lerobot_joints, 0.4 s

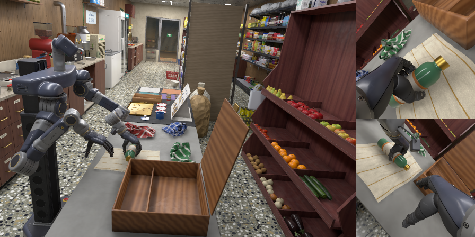R joints 100 45 -66 135 69 -97 -4, 327 -289 131, 0 0 -100, 94 34 0, 96, tips 15 -12 123, 21 106 124, 4 106 125, -13 107 122, -28 104 102. L joints -3 60 -77 88 22 -96 80, 461 -94 41, 0 0 -100, -100 0 0, 47, tips 16 -11 124, 20 -73 125, 4 -73 126, -13 -74 122, -27 -85 110. Torso joints 520. Base. Camera 665 -1398 745, 4 94 -33, 100 -1 8
{"right_j1.pos": 100.4, "right_j2.pos": 45.1, "right_j3.pos": -66.3, "right_j4.pos": 134.9, "right_j5.pos": 68.7, "right_j6.pos": -97.3, "right_j7.pos": -4.1, "right_grip.pos": 100, "right_thumb_x.pos": 14.9, "right_thumb_y.pos": -12.0, "right_thumb_z.pos": 123.1, "right_index_x.pos": 21.1, "right_index_y.pos": 105.6, "right_index_z.pos": 124.2, "right_middle_x.pos": 3.9, "right_middle_y.pos": 106.3, "right_middle_z.pos": 125.3, "right_ring_x.pos": -12.5, "right_ring_y.pos": 106.7, "right_ring_z.pos": 121.6, "right_little_x.pos": -28.1, "right_little_y.pos": 104.4, "right_little_z.pos": 102.2, "left_j1.pos": -3.3, "left_j2.pos": 59.8, "left_j3.pos": -77.1, "left_j4.pos": 88.4, "left_j5.pos": 21.7, "left_j6.pos": -95.7, "left_j7.pos": 80.2, "left_grip.pos": 49, "left_thumb_x.pos": 15.8, "left_thumb_y.pos": -11.3, "left_thumb_z.pos": 124.4, "left_index_x.pos": 20.5, "left_index_y.pos": -72.9, "left_index_z.pos": 125.2, "left_middle_x.pos": 4.1, "left_middle_y.pos": -73.3, "left_middle_z.pos": 125.8, "left_ring_x.pos": -12.7, "left_ring_y.pos": -74.3, "left_ring_z.pos": 121.6, "left_little_x.pos": -26.8, "left_little_y.pos": -84.9, "left_little_z.pos": 110.4, "t1.pos": 520.1, "forward.pos": 0.0, "left.pos": 0.0, "turn_left.pos": 0.0}

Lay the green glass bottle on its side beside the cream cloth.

{"right_j1.pos": 100.5, "right_j2.pos": 45.0, "right_j3.pos": -66.3, "right_j4.pos": 135.0, "right_j5.pos": 68.7, "right_j6.pos": -97.3, "right_j7.pos": -4.1, "right_grip.pos": 100, "right_thumb_x.pos": 14.9, "right_thumb_y.pos": -12.0, "right_thumb_z.pos": 123.1, "right_index_x.pos": 21.1, "right_index_y.pos": 105.6, "right_index_z.pos": 124.3, "right_middle_x.pos": 3.9, "right_middle_y.pos": 106.3, "right_middle_z.pos": 125.3, "right_ring_x.pos": -12.6, "right_ring_y.pos": 106.7, "right_ring_z.pos": 121.6, "right_little_x.pos": -28.2, "right_little_y.pos": 104.3, "right_little_z.pos": 102.2, "left_j1.pos": -3.5, "left_j2.pos": 59.3, "left_j3.pos": -77.5, "left_j4.pos": 87.9, "left_j5.pos": 21.2, "left_j6.pos": -95.2, "left_j7.pos": 80.3, "left_grip.pos": 34, "left_thumb_x.pos": 14.8, "left_thumb_y.pos": -46.3, "left_thumb_z.pos": 115.4, "left_index_x.pos": 20.2, "left_index_y.pos": -54.3, "left_index_z.pos": 120.4, "left_middle_x.pos": 4.2, "left_middle_y.pos": -60.9, "left_middle_z.pos": 122.2, "left_ring_x.pos": -12.5, "left_ring_y.pos": -69.3, "left_ring_z.pos": 120.6, "left_little_x.pos": -27.4, "left_little_y.pos": -88.4, "left_little_z.pos": 109.1, "t1.pos": 520.3, "forward.pos": 0.0, "left.pos": 0.1, "turn_left.pos": 0.0}
